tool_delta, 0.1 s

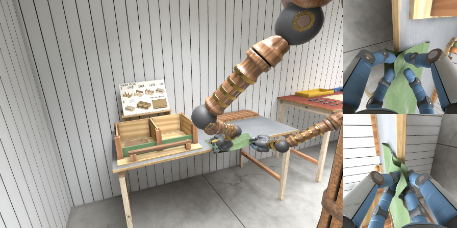R 580 680 1336, -28 31 91, -61 67 -42, 1, tips 0 -11 180, 12 3 181, 1 10 183, -11 -3 181. L 291 658 1253, -21 70 68, -82 -51 26, 33, tips 0 26 179, 26 0 179, 0 -26 179, -26 0 179. Base. Camera 683, -2 30 96, 100 7 0

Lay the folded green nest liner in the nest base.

R500499499498503500499t500534475i451497458m499448456r548504458 L500500493500500500504t500502500i502500500m500498500r498500500 B500500500
